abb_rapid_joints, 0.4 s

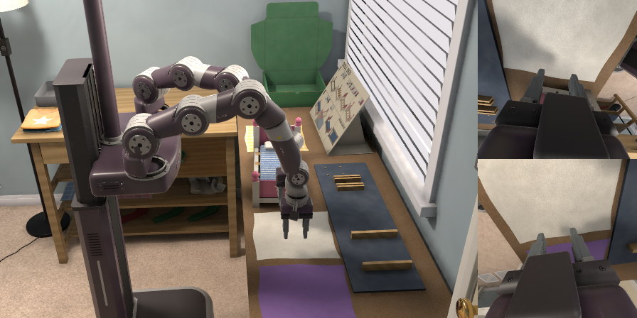R joints 6 66 -6 96 1 23 -93, 501 -233 830, 0 0 -100, 100 -7 0, 49. L joints -29 66 13 59 0 42 -65, 510 -62 835, -1 0 -100, -100 7 1, 50. Torso joints 757. Base. Camera 241 -1549 1876, 6 86 -50, 100 -8 -2
T_ROB_R: MoveAbsJ [5.8,66.5,-5.7,96.0,0.6,22.8,-92.6], vmax, fine, tool0;
T_ROB_R: g_MoveTo 49.5;
T_ROB_L: MoveAbsJ [-29.1,66.4,12.7,59.3,0.2,41.7,-65.0], vmax, fine, tool0;
T_ROB_L: g_MoveTo 50.2;
Set_torso [756.7];
Set_base [0.0,0.0,0.0];

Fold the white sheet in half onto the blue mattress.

T_ROB_R: MoveAbsJ [5.7,68.0,-5.4,94.7,0.6,22.3,-92.5], vmax, fine, tool0;
T_ROB_L: MoveAbsJ [-28.9,68.0,12.7,58.1,0.2,41.3,-65.2], vmax, fine, tool0;
